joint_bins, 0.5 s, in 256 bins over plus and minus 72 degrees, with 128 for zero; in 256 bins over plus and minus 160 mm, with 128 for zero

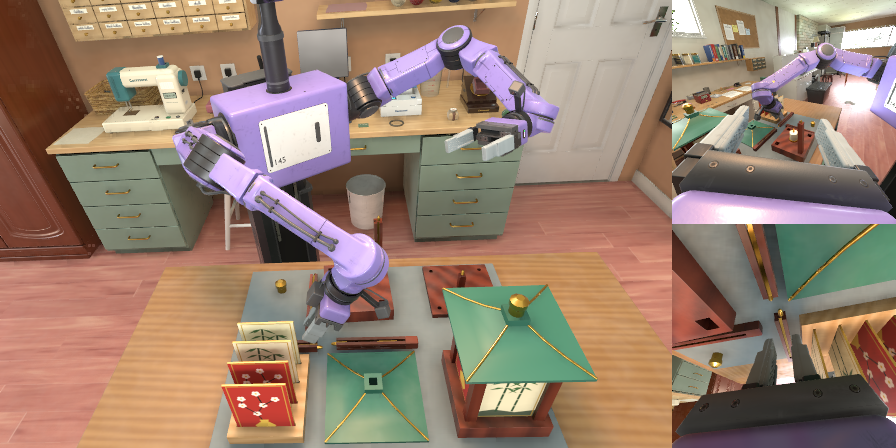R joints 110 8 40 57 84 115 -65, 560 -217 73, -26 -42 -87, 85 -53 0, 24. L joints 139 53 28 87 56 -89 87, 514 206 316, 1 -100 -6, -97 0 -24, 94. Torso joints 740. Base. Camera 1050 -403 733, -70 37 -61, 51 86 -7

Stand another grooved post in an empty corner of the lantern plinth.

122 130 129 130 127 121 134 65 128 128 128 128 128 128 128 255 128 128 128 128
